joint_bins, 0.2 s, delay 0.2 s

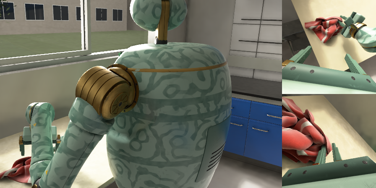R joints 54 -1 -97 42 1 -49 63, 626 -24 50, 86 4 -51, 44 -57 70, 20. L joints 21 17 -25 114 61 -115 35, 467 136 182, 42 -22 -88, -58 -81 -8, 110. Torso joints 452. Base. Camera -388 700 684, 55 -79 -27, -82 -58 3

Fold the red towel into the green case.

130 129 128 127 129 132 126 32 128 128 128 128 128 128 128 255 128 128 128 128
